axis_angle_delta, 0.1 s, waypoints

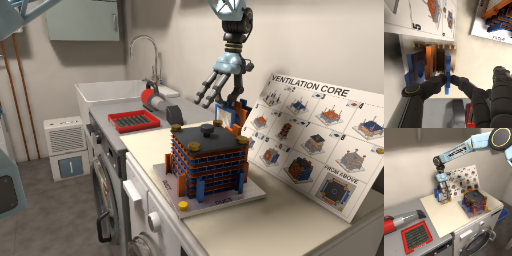R 860 -32 164, -7 3 -100, -94 33 7, 3, tips 0 -14 175, 30 109 170, 0 13 177, -30 106 171. Base. Camera 91 -519 402, 71 60 -36, 65 -76 3

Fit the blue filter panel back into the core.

position: 0.0 0.0 2.6; rotation: 0.03 -0.34 0.94 0.2; gripper: 0.0; thumb: 0.0 1.9 -1.0; index: 0.0 -0.4 0.2; middle: 0.0 -3.2 -1.8; ring: 0.0 -0.8 0.4
base: 0.0 0.0 0.0
